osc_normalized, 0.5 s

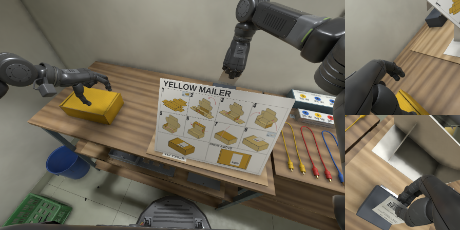R 596 -235 1035, 43 -10 -90, -87 21 -44, 0, tips 16 41 124, 23 52 125, 7 50 125, -10 42 56, -22 41 51. L 464 294 1022, 13 -11 -98, -76 63 -17, 74, tips 15 -3 124, 24 -91 125, 7 -91 125, -10 -40 66, -21 -40 60. Base. Head 2 50. Camera 81 4 1400, 62 2 -79, 3 -100 0

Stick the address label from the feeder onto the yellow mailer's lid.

[-0.004, -0.004, 0.383, 0.000, 0.000, 0.000, 1.00, 0.000, 0.000, 0.000, 0.000, 0.000, 0.000, 0.000, 0.000, 0.000, 0.000, 0.000, 0.000, 0.000, 0.000, 0.000, 0.000, 0.000, 0.000, 0.000, 0.000, 0.000, -0.54, 0.000, 0.000, 0.000, 0.000, 0.000, 0.000, 0.000, 0.000, 0.000, 0.000, 0.000, 0.000, 0.000, 0.000, 0.000, 0.000, 0.000, 0.000, 0.000, 0.000]
